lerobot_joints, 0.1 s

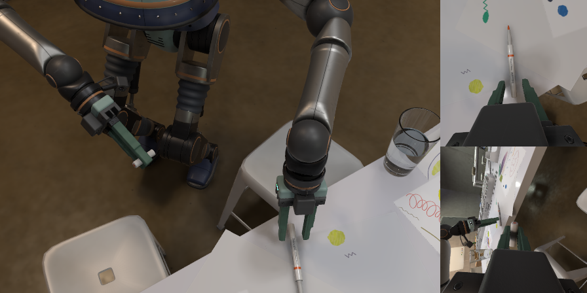R joints 68 -3 -90 70 -114 21 -93, 478 262 95, 26 85 -46, -2 -47 -88, 12. L joints 44 69 -43 69 70 -74 22, 474 578 34, 22 11 -97, 46 -89 0, 34. Torso joints 281. Camera 856 593 823, -53 -23 -82, -41 91 0
{"right_j1.pos": 68.0, "right_j2.pos": -2.8, "right_j3.pos": -89.9, "right_j4.pos": 70.0, "right_j5.pos": -114.2, "right_j6.pos": 20.8, "right_j7.pos": -93.2, "right_grip.pos": 15, "left_j1.pos": 44.1, "left_j2.pos": 69.1, "left_j3.pos": -42.9, "left_j4.pos": 68.9, "left_j5.pos": 69.9, "left_j6.pos": -73.9, "left_j7.pos": 21.7, "left_grip.pos": 42, "t1.pos": 280.6}

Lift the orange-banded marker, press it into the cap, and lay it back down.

{"right_j1.pos": 68.0, "right_j2.pos": -2.8, "right_j3.pos": -89.9, "right_j4.pos": 69.9, "right_j5.pos": -114.2, "right_j6.pos": 20.8, "right_j7.pos": -93.2, "right_grip.pos": 0, "left_j1.pos": 43.2, "left_j2.pos": 68.9, "left_j3.pos": -43.0, "left_j4.pos": 68.7, "left_j5.pos": 70.0, "left_j6.pos": -72.9, "left_j7.pos": 21.8, "left_grip.pos": 42, "t1.pos": 280.6}
